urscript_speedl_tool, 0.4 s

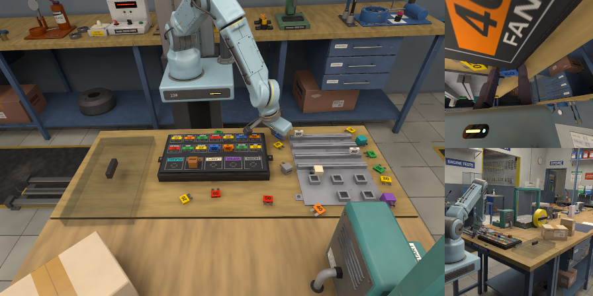R 160 610 768, 27 95 19, -60 1 80, 34. Base. Camera 1485, -3 66 75, 100 5 0

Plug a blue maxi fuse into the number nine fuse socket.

speedl(in_tool([0.000, 0.000, 0.000, 0.00, 0.00, 0.00]), a=5)
rq_move(197)
set_base([0.000, 0.000, 0.000])
